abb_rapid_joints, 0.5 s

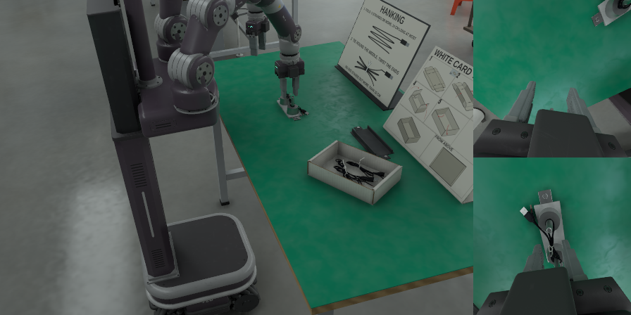R joints -31 32 35 77 1 38 120, 431 36 66, -1 0 -100, -100 0 1, 34. L joints 15 9 31 105 0 35 -60, 389 278 150, 0 0 -100, -71 -71 0, 56. Torso joints 694. Base. Camera -84 -1405 838, 17 81 -56, 97 -25 -7
T_ROB_R: MoveAbsJ [-31.1,31.6,34.5,76.7,0.5,37.5,120.5], vmax, fine, tool0;
T_ROB_R: g_MoveTo 33.7;
T_ROB_L: MoveAbsJ [15.0,8.6,31.1,104.6,-0.1,35.3,-59.8], vmax, fine, tool0;
T_ROB_L: g_MoveTo 56.0;
Set_torso [693.7];
Set_base [0.0,0.0,0.0];

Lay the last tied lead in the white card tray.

T_ROB_R: MoveAbsJ [-31.0,35.5,35.8,74.9,0.5,33.9,120.4], vmax, fine, tool0;
Set_base [0.0,0.1,0.0];
